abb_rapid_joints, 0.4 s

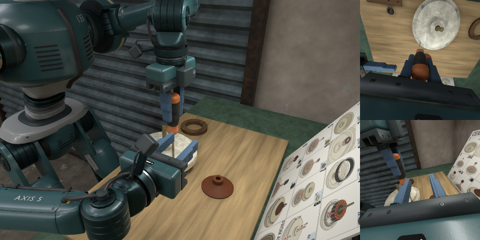R joints 55 39 -56 72 -29 65 -88, 542 -91 1022, -1 100 0, 100 1 0, 44. L joints 107 8 -97 77 -73 90 -118, 477 -19 1040, 1 1 -100, 12 99 1, 29. Torso joints 384. Base. Camera 759 -464 1318, -44 75 -49, 86 51 0
T_ROB_R: MoveAbsJ [55.2,38.7,-55.6,72.3,-29.2,65.4,-88.4], vmax, fine, tool0;
T_ROB_R: g_MoveTo 44.0;
T_ROB_L: MoveAbsJ [106.9,7.7,-97.1,77.3,-73.3,89.6,-118.4], vmax, fine, tool0;
T_ROB_L: g_MoveTo 28.9;
Set_torso [383.5];
Set_base [0.0,0.0,0.0];

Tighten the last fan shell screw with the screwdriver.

T_ROB_L: MoveAbsJ [109.8,7.5,-101.1,77.2,-69.0,86.9,-65.1], vmax, fine, tool0;
T_ROB_L: g_MoveTo 0.0;
Set_base [-0.1,0.0,0.0];
